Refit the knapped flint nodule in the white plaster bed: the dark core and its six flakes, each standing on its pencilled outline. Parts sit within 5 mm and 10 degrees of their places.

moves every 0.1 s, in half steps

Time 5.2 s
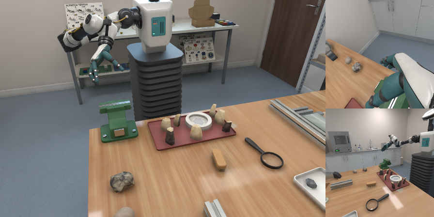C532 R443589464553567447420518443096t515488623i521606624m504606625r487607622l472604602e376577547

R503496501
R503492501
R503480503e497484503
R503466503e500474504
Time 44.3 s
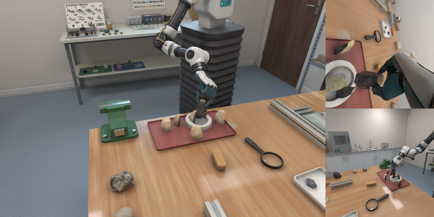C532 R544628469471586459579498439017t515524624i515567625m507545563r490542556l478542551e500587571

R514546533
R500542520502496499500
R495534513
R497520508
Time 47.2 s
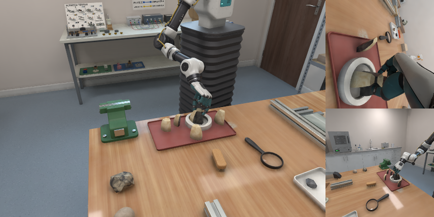C532 R541643475475588460581497442020t514522625i514569626m507545563r490543556l478542551e500590578

hold
hold
Rt501500500m500499505r500499504l500499504
Rt501501500m500498507l500499503
Rm499498507r500498507l501498505
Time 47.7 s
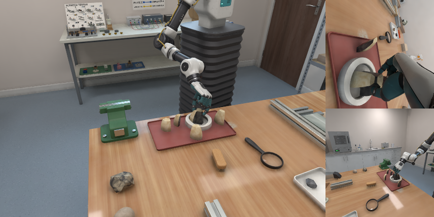C532 R541643475475588460581497442022t515520624i515572625m507543567r490542559l478541553e500590578

Rm499500506r500499503l500500503
R503494503r500500502l500500503
R504488505r500500502l500500503
R508478508m500501502l501500502
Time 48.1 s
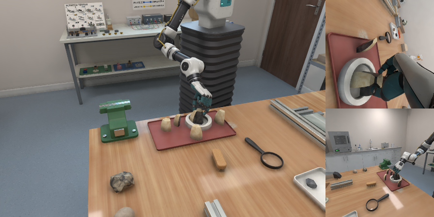C532 R542643475475588460581497442022t515521624i515573626m506543573r490541563l478540557e500589578

R510470513r500500502
R505470513501508497500r500500502l501500501
R496476506501520493500
R489484500502530490500l500499501
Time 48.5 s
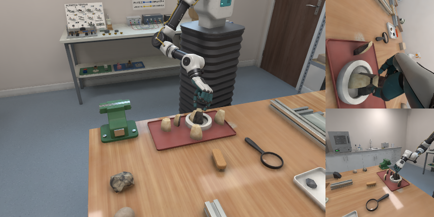C532 R542638477474589462578496437022t515521624i515573626m506543574r490541565l479540559e497588579

R486488497502534488500
R486492497501538487500
R484494498501538487500r500500501
R484494498499538487500
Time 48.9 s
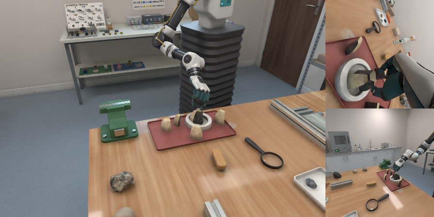C532 R539636477474592470559490420022t515521624i515573626m506543574r490541566l479539560e498588580

R484492498500536489500
R484494498499536487500
R484494498497536488500
R483496501495538489500
